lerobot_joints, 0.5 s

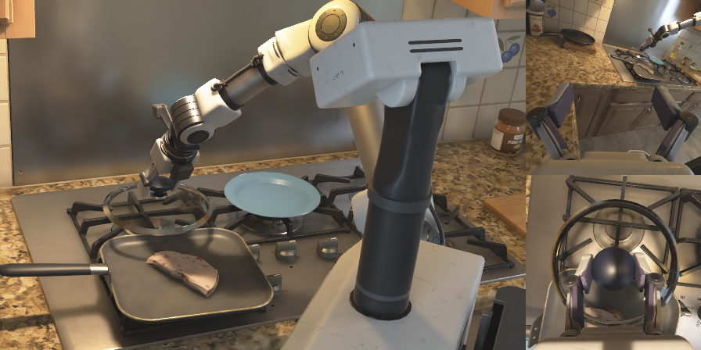R joints 147 40 102 -92 -33 -97, 598 -533 149, 43 -32 -84, -59 -81 0, 50. L joints 168 74 105 20 -52 90, 514 364 299, 41 -91 -7, -86 -41 30, 96. Torso joints 708. Camera -75 816 930, 29 -85 -44, -93 -37 9
{"right_j1.pos": 146.8, "right_j2.pos": 39.5, "right_j3.pos": 102.2, "right_j4.pos": -92.0, "right_j5.pos": -32.7, "right_j6.pos": -97.3, "right_grip.pos": 52, "left_j1.pos": 167.6, "left_j2.pos": 74.2, "left_j3.pos": 104.7, "left_j4.pos": 20.0, "left_j5.pos": -51.7, "left_j6.pos": 90.0, "left_grip.pos": 100, "t1.pos": 708.3}

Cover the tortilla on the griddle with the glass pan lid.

{"right_j1.pos": 156.2, "right_j2.pos": 39.3, "right_j3.pos": 127.6, "right_j4.pos": -112.3, "right_j5.pos": -40.4, "right_j6.pos": -71.4, "right_grip.pos": 42, "left_j1.pos": 167.5, "left_j2.pos": 74.2, "left_j3.pos": 104.7, "left_j4.pos": 20.1, "left_j5.pos": -51.7, "left_j6.pos": 89.9, "left_grip.pos": 100, "t1.pos": 708.4}
